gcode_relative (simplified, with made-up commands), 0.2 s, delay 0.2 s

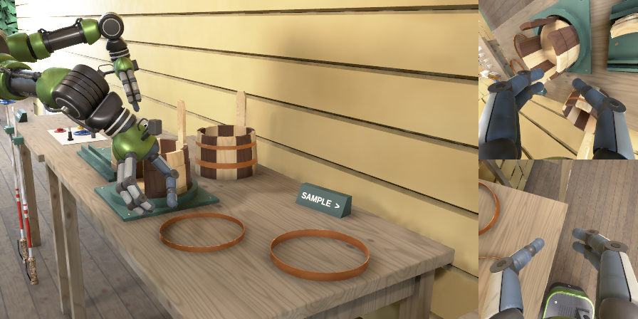R 289 -625 171, 10 -58 -81, -94 -31 10, 43, tips 0 -31 145, 12 30 147, -12 30 147. L 490 3 246, 3 -59 -81, 34 77 -54, 43, tips 0 31 146, 12 -30 146, -12 -30 146. Base. Camera -29 -1391 481, 52 81 -27, 84 -54 0

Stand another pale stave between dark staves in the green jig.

T1 G91 G1 X0.0 Y0.0 Z0.0 A0.0 B0.0 C0.0 S43.2
T2 G91 G1 X-10.6 Y19.8 Z-12.2 A8.5 B-4.2 C-17.8 S43.1
